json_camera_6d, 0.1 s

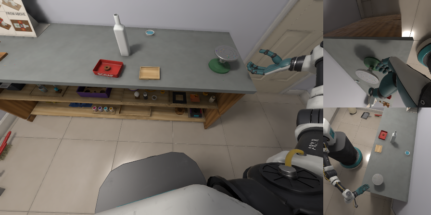R 494 -258 602, -70 -64 30, -6 48 88, 60, tips 15 10 124, 21 85 125, 4 84 125, -12 85 122, -27 87 109. Base. Camera 512, 3 -50 -87
{"arm": {"position": [0.494, -0.258, 0.602], "rotation": [0.707, -0.597, 0.379, -0.065, 0.479, 0.876], "gripper": 0.060, "thumb": [0.015, 0.010, 0.124], "index": [0.021, 0.085, 0.125], "middle": [0.004, 0.084, 0.125], "ring": [-0.012, 0.085, 0.122], "little": [-0.027, 0.087, 0.109]}, "base": [0.000, 0.000, 0.000]}

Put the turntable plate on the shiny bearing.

{"arm": {"position": [0.504, -0.255, 0.587], "rotation": [0.707, -0.600, 0.375, -0.040, 0.496, 0.868], "gripper": 0.060, "thumb": [0.015, 0.010, 0.124], "index": [0.021, 0.084, 0.125], "middle": [0.004, 0.084, 0.125], "ring": [-0.012, 0.085, 0.122], "little": [-0.028, 0.086, 0.110]}, "base": [0.000, 0.000, 0.000]}
